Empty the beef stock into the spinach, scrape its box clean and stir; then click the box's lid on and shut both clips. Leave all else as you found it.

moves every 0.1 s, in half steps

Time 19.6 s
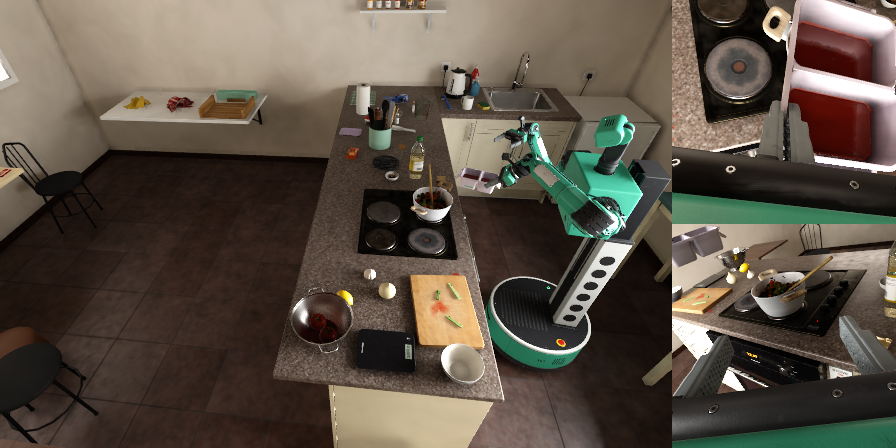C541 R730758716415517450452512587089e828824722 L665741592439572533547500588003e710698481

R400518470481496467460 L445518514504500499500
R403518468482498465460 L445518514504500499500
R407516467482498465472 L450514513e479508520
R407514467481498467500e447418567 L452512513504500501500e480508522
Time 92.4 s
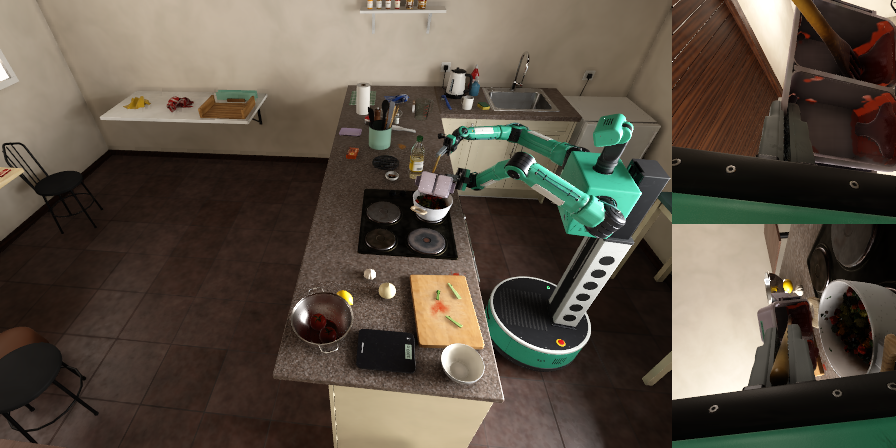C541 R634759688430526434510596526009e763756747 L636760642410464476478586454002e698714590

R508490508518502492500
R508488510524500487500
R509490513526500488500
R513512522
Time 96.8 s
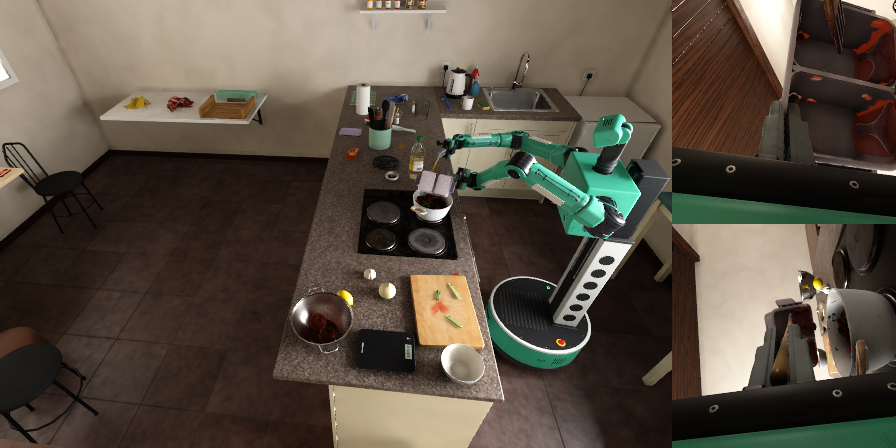C541 R638770705428502430500600504009e772770749 L636759643410463477476586454002e699714589

R469494441
R468496443
R470494445502500500500
R477480458511500497500
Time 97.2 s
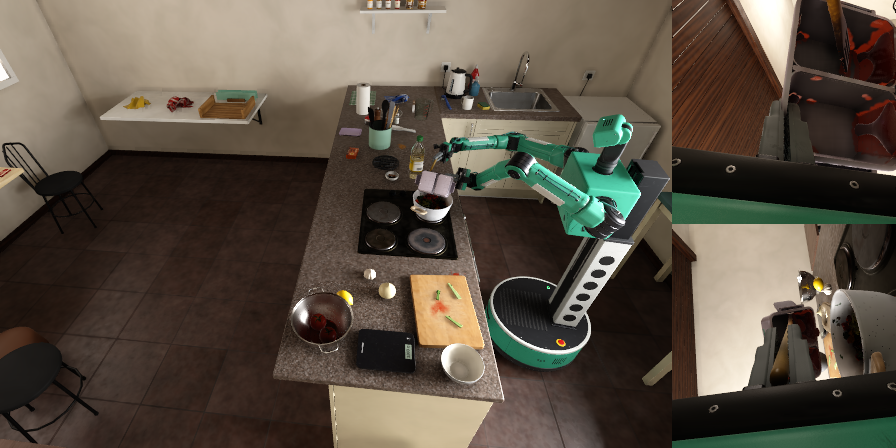C541 R632770694429504430501600506009e765770746 L636759643411462476476585454002e699714590

R487464468519500490500
R492452473523502489500
R494454474523502489500
R497468485519502490500
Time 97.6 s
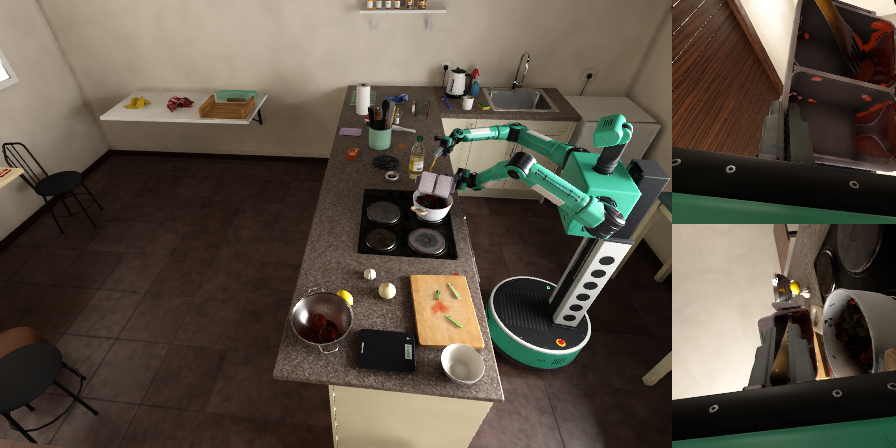C541 R630760689430522432508597523009e761754746 L636759642411462475477585453002e699714590

R500482498516502492500
R505490505516502494500
R506490508518502492500e497452495
R508490510523502489500
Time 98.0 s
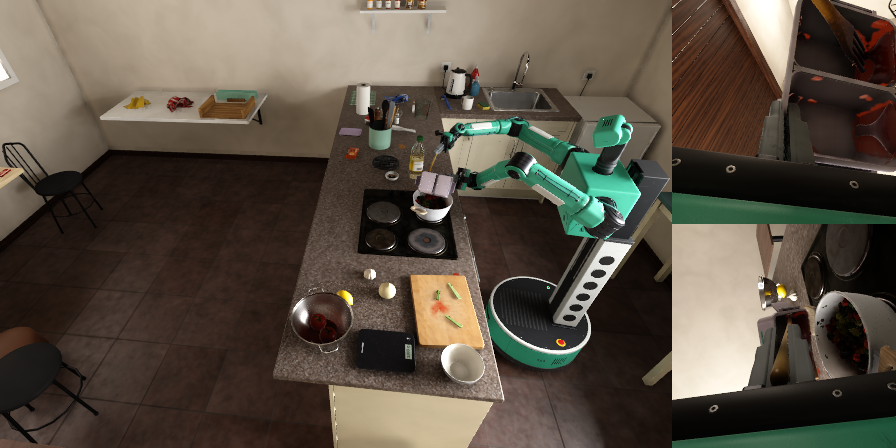C541 R631757691431531435512594531009e761746746 L636760643410464476478586454002e699714589

R507490514526502488500
R513510524516500492500
R520534529502500499500
R515534522
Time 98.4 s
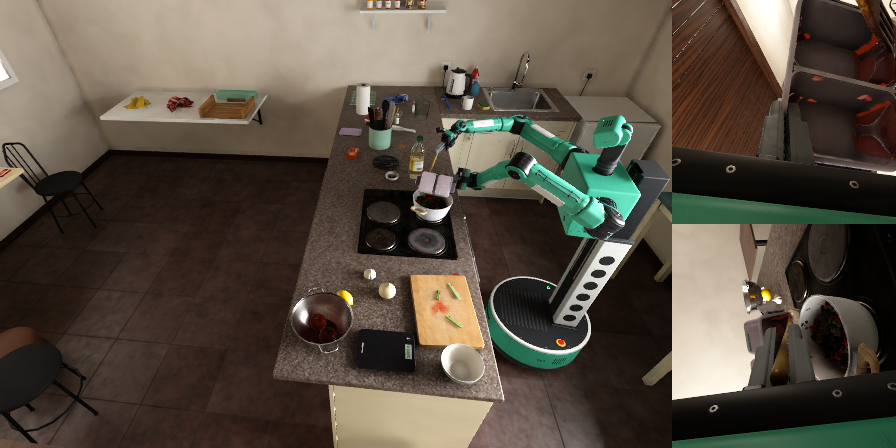C541 R633760697431537437516592537009e763742747 L636759642410463476477586454002e699714589

R508516508
hold
hold
hold
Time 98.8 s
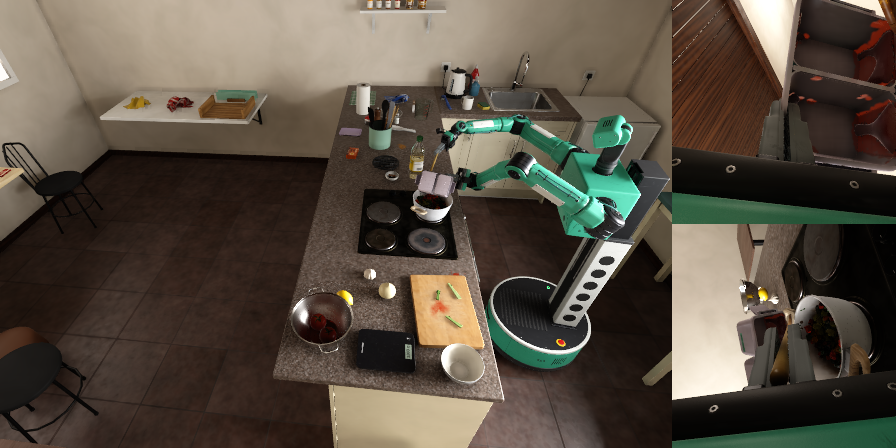C541 R633761697432538438516591538009e764743747 L636759642410463477476586454002e699714589

hold
R523522514486500507500
R547546528472500514500
R557562536467500517500
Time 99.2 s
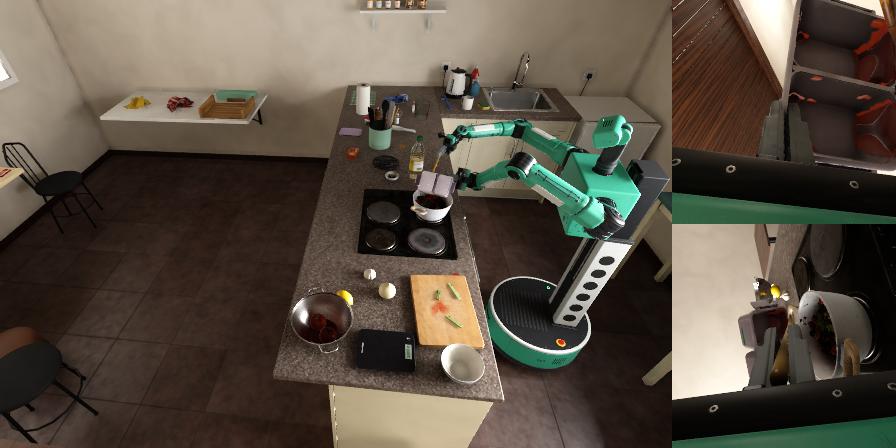C541 R639767701430526434510596526009e769751750 L636759643410463477476586454002e699714589

R556562532467500517500
R550562522468500515500
R548564516468498515500
R546564513467498517500
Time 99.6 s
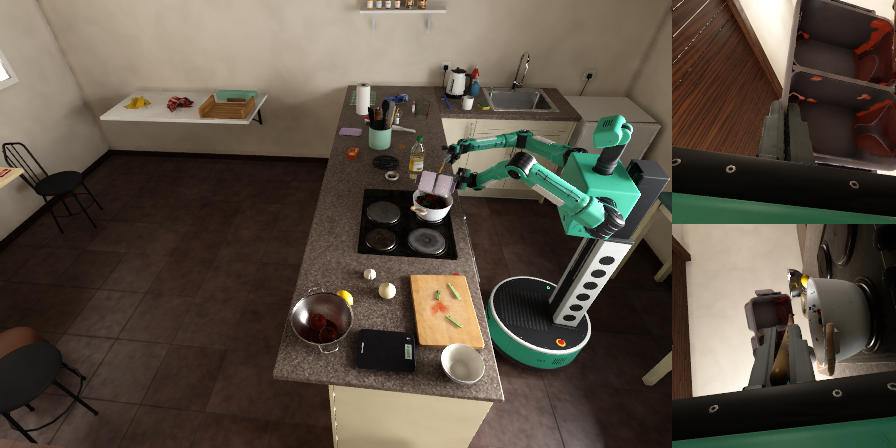C541 R649781706428502430500600503009e781770752 L636759642410463477476586454002e699714589

R543560510469500517500
R527536507479500509500
hold
hold
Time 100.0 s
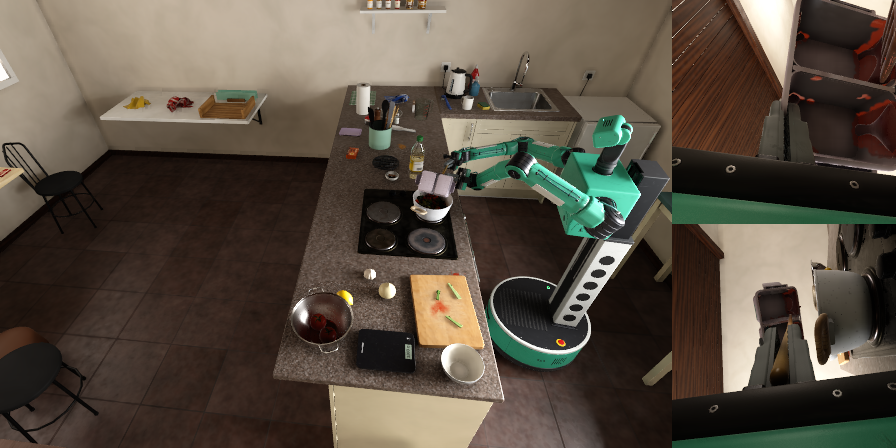C541 R654787708429489431494599491009e786781751 L636759643410463477476586454002e699714589

hold
R501498496
hold
R501498496
